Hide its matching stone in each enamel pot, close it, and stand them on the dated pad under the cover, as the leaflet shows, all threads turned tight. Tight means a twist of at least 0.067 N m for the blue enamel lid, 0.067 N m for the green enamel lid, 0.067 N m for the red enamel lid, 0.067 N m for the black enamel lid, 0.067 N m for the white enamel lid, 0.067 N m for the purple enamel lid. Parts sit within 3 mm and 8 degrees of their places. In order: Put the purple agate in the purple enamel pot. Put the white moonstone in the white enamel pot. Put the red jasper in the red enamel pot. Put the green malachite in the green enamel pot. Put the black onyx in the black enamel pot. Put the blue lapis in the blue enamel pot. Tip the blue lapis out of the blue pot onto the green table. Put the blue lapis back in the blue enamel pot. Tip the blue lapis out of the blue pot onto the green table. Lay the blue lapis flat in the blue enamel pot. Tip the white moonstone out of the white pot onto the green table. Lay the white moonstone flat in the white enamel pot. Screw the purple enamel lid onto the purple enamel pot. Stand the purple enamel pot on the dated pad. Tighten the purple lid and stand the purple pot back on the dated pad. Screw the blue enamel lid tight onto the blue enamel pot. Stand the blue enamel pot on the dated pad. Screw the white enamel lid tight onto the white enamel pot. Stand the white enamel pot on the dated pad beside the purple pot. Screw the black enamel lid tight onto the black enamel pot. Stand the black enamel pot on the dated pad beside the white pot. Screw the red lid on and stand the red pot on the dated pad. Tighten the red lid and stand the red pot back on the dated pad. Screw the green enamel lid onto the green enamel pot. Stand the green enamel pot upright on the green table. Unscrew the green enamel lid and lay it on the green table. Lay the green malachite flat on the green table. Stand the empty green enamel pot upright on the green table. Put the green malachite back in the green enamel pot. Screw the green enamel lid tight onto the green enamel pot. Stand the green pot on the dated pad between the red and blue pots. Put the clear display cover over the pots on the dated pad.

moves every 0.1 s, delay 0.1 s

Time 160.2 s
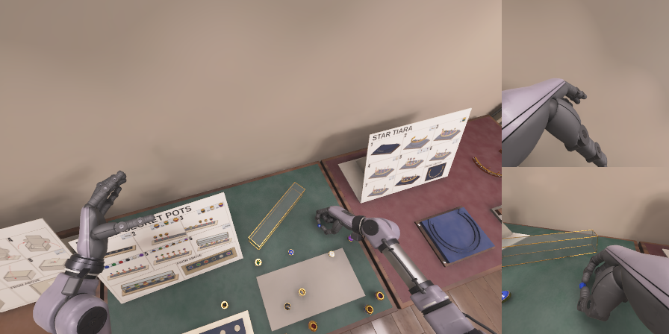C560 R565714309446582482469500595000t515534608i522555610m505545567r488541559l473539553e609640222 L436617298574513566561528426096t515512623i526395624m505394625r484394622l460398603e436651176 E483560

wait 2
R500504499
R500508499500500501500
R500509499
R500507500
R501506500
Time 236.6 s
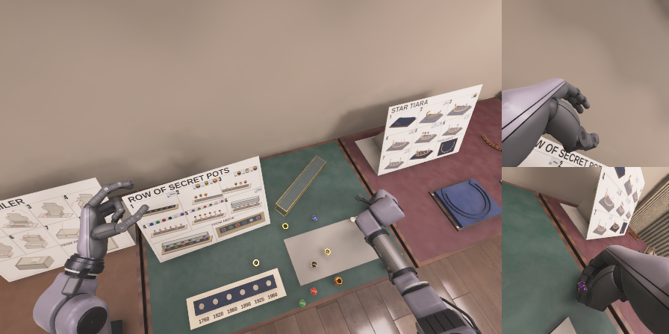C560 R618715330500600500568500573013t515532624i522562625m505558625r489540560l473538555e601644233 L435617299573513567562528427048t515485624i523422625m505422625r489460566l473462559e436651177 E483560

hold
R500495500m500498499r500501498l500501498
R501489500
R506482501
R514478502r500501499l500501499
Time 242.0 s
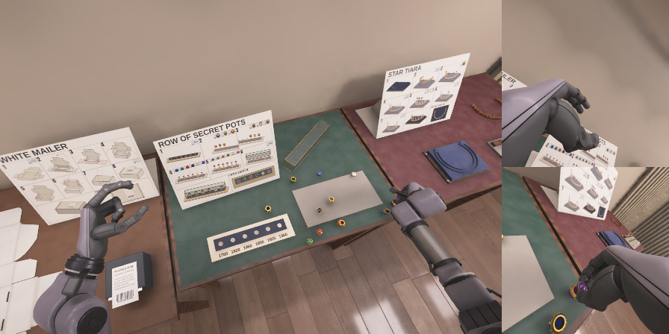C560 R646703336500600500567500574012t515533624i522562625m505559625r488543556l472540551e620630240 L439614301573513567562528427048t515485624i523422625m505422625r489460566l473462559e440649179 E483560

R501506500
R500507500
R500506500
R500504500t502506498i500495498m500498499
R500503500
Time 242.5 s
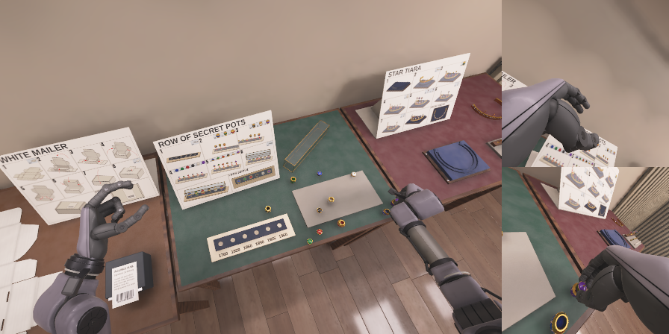C560 R646706336500600500567500574012t515533624i522562625m505559625r488543556l472540551e619631240 L439614301573513567562528427048t515485624i523422625m505422625r489460566l473462559e440649179 E483560

R500502500
R500502500
hold
hold
R500501500
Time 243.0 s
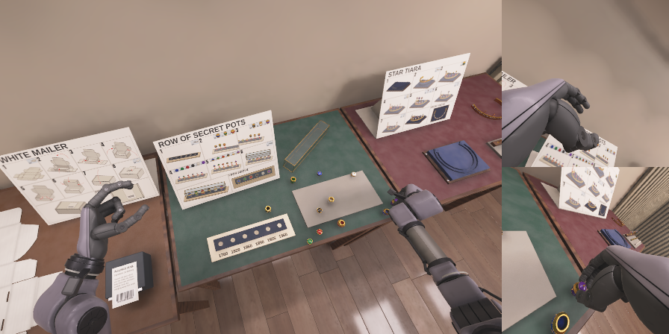C560 R646707336500600500567499574012t515532624i522562625m505558625r488543556l472540551e618632241 L439614301573513567562528427048t515485624i523422625m505422625r489460566l473462559e440649179 E483560

R500502500t500505499i500496499m500499500r500500501l500500501
R500503500t500504499m500500501r500499502l500499501
hold
Rt501505499
Rm500499499
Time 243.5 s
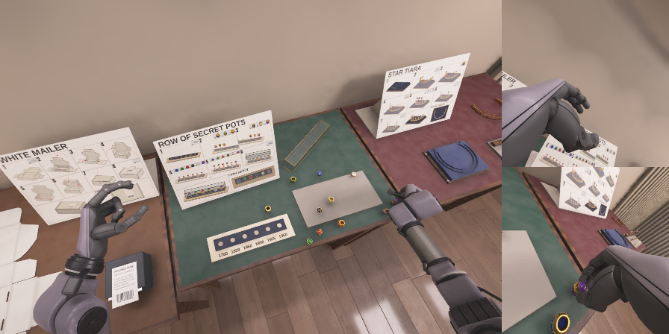C560 R646707337500600501567499574013t515532624i522561625m505559626r488542558l472539552e618632241 L439614301573513567562528427048t515485624i523422625m505422625r489460566l473462559e440649179 E483560

hold
hold
R500502499500503500500t501512497i500494498m500496498r500500501l500500501
R500501500500507500500t502521493i499489497m500492497
R499501500500511500500t503527489i499486495m500489495r500500499
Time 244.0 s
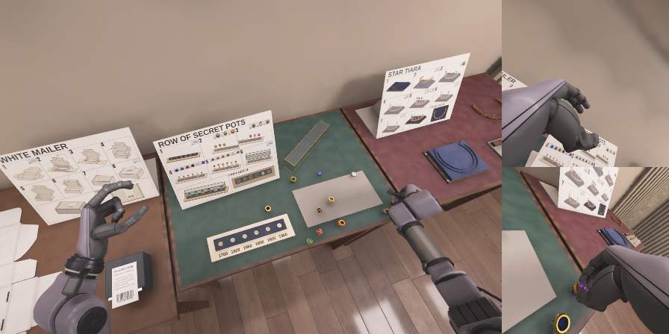C560 R646707336500600501569499572012t515533624i522561625m505558625r488542558l472539553e617632241 L439614301573513567562528427048t515485624i523422625m505422625r489460566l473462559e440649179 E483560

R499501500500513500500t504525490r500501498l500501499
R499502499500514500500t504523492i499485495l500501498
R499501499499514500500t504521492
R499497499499510500500t504520493i499487496m500491496r500500499
R499492500t504517494i499489496m500492496
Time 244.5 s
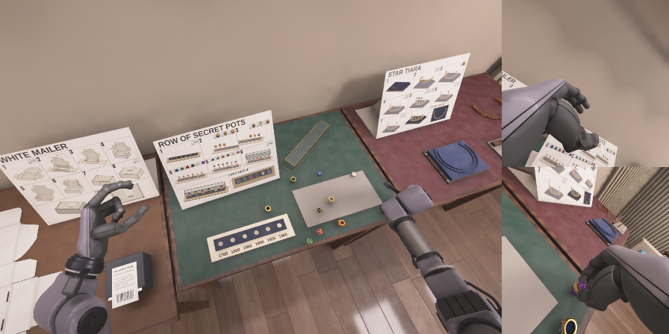C560 R646707337500600500584499555010t514534624i522561625m505558625r488543557l472540551e613635244 L439614301573513567562528427048t515485624i523422625m505422625r489460566l473462559e440649179 E483560

R501489500t503512496i499491497m500495498
R501488500500499500500t502508498i499493498m500497499
R499488500500498500500t502507498m500498499
R496489500500496501500t501507498
R495489500500495501500
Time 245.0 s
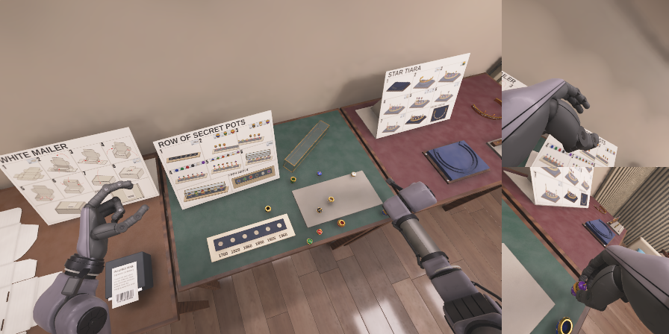C560 R646701336501600500584499555011t515533624i522562625m505558625r488543556l472540551e616633243 L439614301573513567562528427048t515485624i523422625m505422625r489460566l473462559e440649179 E483560

R494490500500494500500t501508498
R493491500500493500500
R492492500500493500500t501509497
R491492500500492500500
R490493499499492500500
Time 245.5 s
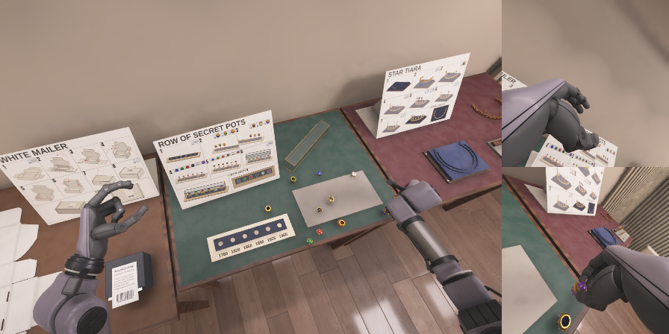C560 R642697336500600500577499564012t515533624i522562625m505558625r488543556l472540551e620630240 L439614301573513567562528427048t515485624i523422625m505422625r489460566l473462559e440649179 E483560

R490494499499492501500t502510497i499492497
R490494499500492501500t502511497i499491497m500497499
R491494500500491500500
R490495499500491500500t502512497
R490495500500491500500
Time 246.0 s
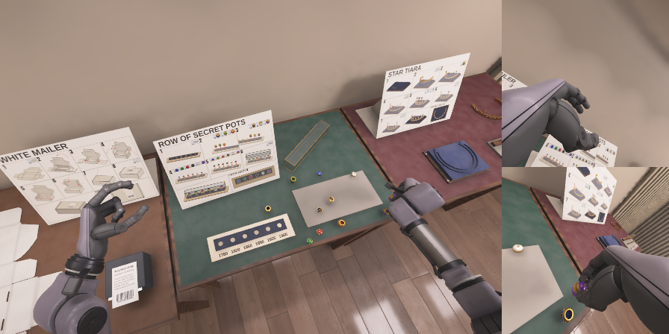C560 R637694336500600500566500575011t515533624i522561625m505557625r488543556l472540551e624628237 L439614301573513567562528427048t515485624i523422625m505422625r489460566l473462559e440649179 E483560

R490495500500491500500
R490495500500491501500
R489495499500490501500t501510497i499492497
R490495499500490500500t501509497m500498499
R490496499500491500500
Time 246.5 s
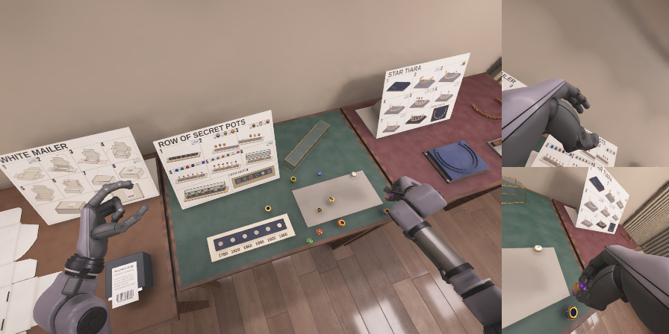C560 R632691335500600500553500585011t515533624i522561625m505558625r488543556l472540551e627625235 L439614301573513567562528427048t515485624i523422625m505422625r489460566l473462559e440649179 E483560

R490496500500491500500i499493498
R489495500500491501500t502510497
R490495500500491501500t502511497i499492498m500497499
R489495500500491500500t502511497i499491497
R489496500500491500500
